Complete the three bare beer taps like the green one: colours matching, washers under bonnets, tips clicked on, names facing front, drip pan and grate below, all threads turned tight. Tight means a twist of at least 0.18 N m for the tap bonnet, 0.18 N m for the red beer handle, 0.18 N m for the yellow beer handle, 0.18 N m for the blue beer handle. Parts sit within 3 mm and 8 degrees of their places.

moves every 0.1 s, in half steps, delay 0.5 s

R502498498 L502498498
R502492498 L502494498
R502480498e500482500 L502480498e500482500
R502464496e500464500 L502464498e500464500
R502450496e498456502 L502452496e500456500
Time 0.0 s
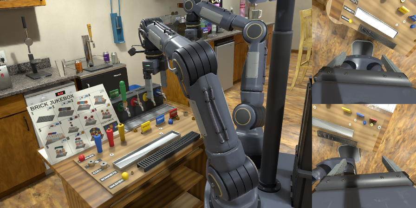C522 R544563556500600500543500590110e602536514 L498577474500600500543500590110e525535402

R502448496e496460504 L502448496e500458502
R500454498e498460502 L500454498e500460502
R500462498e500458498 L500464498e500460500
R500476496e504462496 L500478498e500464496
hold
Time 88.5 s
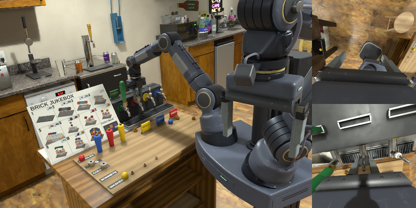C522 R464633607500600500581500558029e517544557 L546562350500600500427500568110e612522388

R504496498500530500500
R504496498500522500500
R502496500500516500500
R502496500500512500500
R502496500500510500500
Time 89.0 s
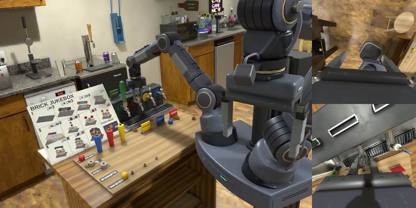C522 R464633607500600500594500533029e515544556 L546562350500600500427500568110e612522388

R504496500500512500500
R504496500500512500500
R504496500500518500500
R504496500500524500500
R504498500500528500500
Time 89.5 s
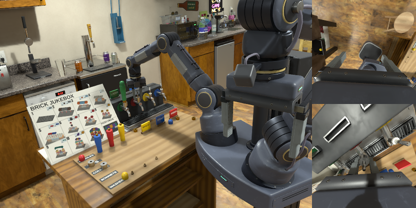C522 R464633607500600500598500521029e515544555 L546562350500600500427500568110e612522388

R504498500500528500500
R504498500500528500500e502500502
R504498500500528500500
R504498500500532500500
R502498500500498500500
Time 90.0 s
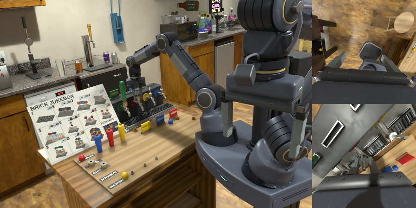C522 R464633607500600500600500502028e514544555 L546562350500600500427500568110e612522388

hold
hold
hold
hold
R502498500500498500517
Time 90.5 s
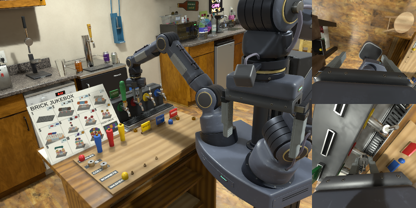C522 R464633607500600500598500482027e514544555 L546562350500600500427500568110e612522388

hold
hold
hold
hold
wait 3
R504468498500498500500
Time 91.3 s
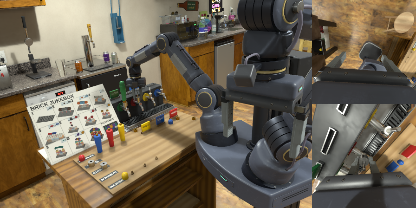C522 R464633607500600500599500487043e514544555 L546562350500600500427500568110e612522388

R506434496500496500500
R513398487500492500500
R527386474500490500500
R545406451500490500500
R558444427500488500500
R541486402500488500500
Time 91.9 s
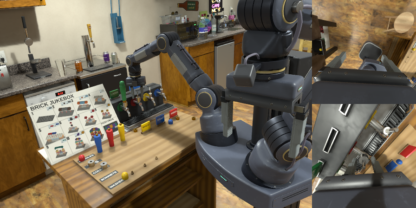C522 R464629607500600499599500489044e515543555 L546562350500600500427500568110e612522388

R511516383500488500500
R477532377500488500500
R453536382500488500500
R440540387498488498500
R436540391498488498500
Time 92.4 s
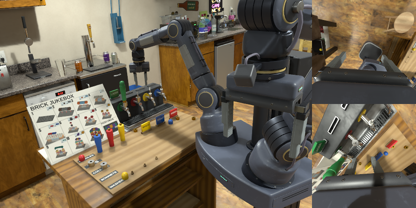C522 R474608591499600500600501499044e531527542 L546562350500600500427500568110e612522388

R432540390500488500500
R432540390500488502500
R436538393500488502500e442524495
R434540390500488500500
R434538394498488500500
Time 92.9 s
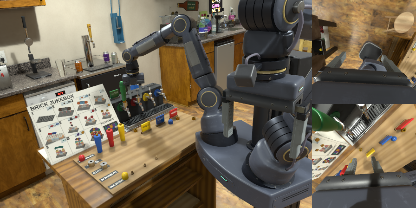C522 R462618560501600500599499511044e530526539 L546562350500600500427500568110e612522388

R432540390498488502500
R436538393500488502500
R436540391500488502500
R434542394500488502500
R436546395500488500500
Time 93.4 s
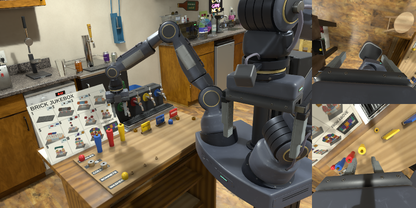C522 R446628533501600500598499521044e516531537 L546562350500600500427500568110e612522388

R438558399500488500500
R445564413500488502500
R465560442498492502500
R482550471498496502500
R494528492500498502500
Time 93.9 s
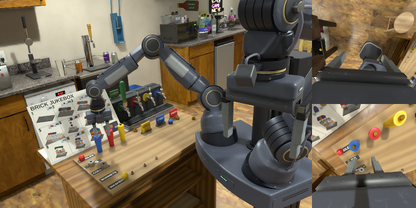C522 R427639503500600500595500532044e496543525 L546562350500600500427500568110e612522388

hold
hold
R502498502
hold
hold
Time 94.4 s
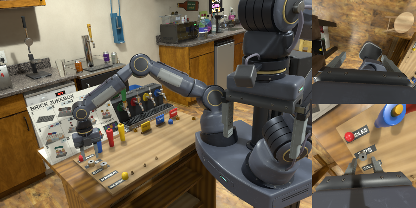C522 R417655486500600500592500539044e482559512 L546562350500600500427500568110e612522388

R500498502
R500498504
hold
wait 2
R500514500
R500530500
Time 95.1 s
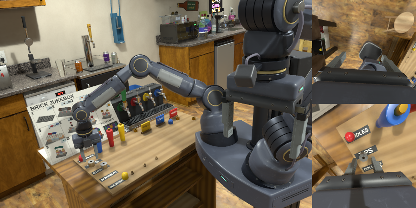C522 R417655487500600500592500539044e482560512 L546562350500600500427500568110e612522388

R500532500498500500500e488524505
R502524500
R502514502
hold
hold
R502498500500500500474
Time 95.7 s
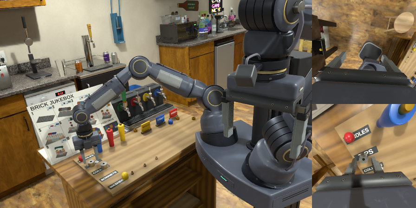C522 R416659487500600500592500539044e481562511 L546562350500600500427500568110e612522388

hold
hold
hold
R502498502
hold
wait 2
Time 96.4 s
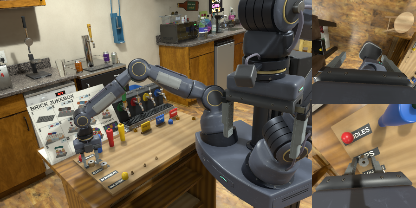C522 R416662487500600500592500539044e480564512 L546562350500600500427500568110e612522388

R502468504500494500500
R507436510500486500500
R526414533500470500500
R546412562500456500500
R561424589500444500500
R570442602500434498500
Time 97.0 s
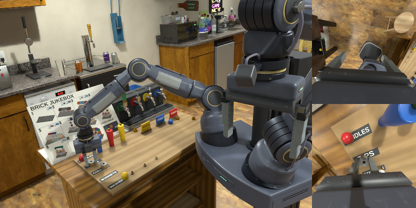C522 R416662487500600500592500539028e480564512 L546562350500600500427500568110e612522388

R574458606500432498500
R576468608500432500500e574458572
R578472612502430500500e578462566
R576474610502432498500
R576472610500432498500
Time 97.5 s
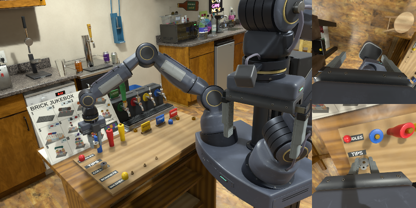C522 R425642499499600500575501566028e491549523 L546562350500600501427500568110e612522388

R576474608500432500500
R576474608500432500500
R576474610500430500500
R576472608500430500500
R576472608502432500500
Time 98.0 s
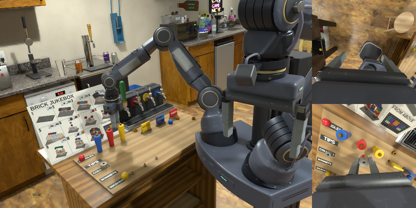C522 R444634528500600500521500598028e512537541 L546562350500600500427500568110e612522388

R578472610502430500500
R576474610502430500500
R576474610500430500500
R574474610500430498500
R571474614502430500500
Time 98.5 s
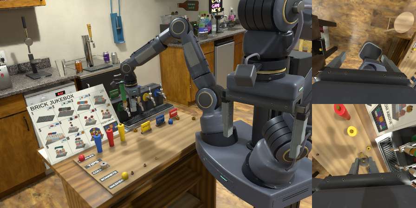C522 R466626560500600499453500588028e534527544 L546562350500600500427500568110e612522388

R558476613502430500500
R529478617500430500500
R493484617500432500500e480552577
R464496602502434500500
R450504577502438500500
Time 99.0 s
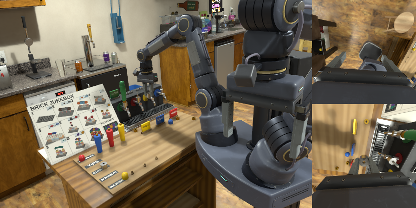C522 R486619590500600500410500543028e539526545 L546562350500600500427500568110e612522388

R456510545502452500500
R475512521502470502500
R490506507500484502500
hold
hold
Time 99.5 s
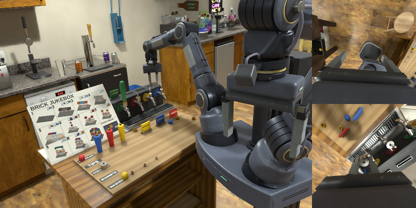C522 R489616618500600499401500488028e536536559 L546562350500600500427500568110e612522388

hold
hold
hold
R502498496
hold
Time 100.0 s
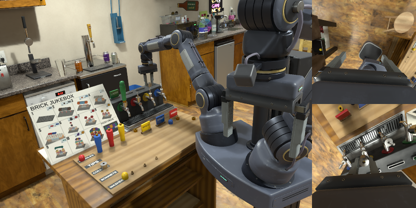C522 R482618624500600500407500463028e531544566 L546562350500600500427500568110e612522388

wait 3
R502500498
R502502498
R502506498
R502508498
R502510500
R502508500
R502508500
